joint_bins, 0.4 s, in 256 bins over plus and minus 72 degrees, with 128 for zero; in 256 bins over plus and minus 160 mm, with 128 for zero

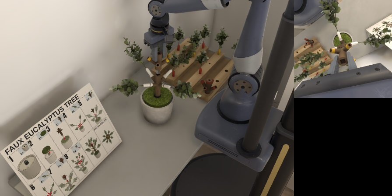R joints -15 10 100 0 70 29, 390 91 342, 0 0 -100, 24 97 0, 26. Torso joints 508. Base. Camera -218 965 1173, 43 -56 -71, -80 -60 -1

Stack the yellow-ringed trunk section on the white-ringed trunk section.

128 129 129 128 126 128 0 128 128 128 128
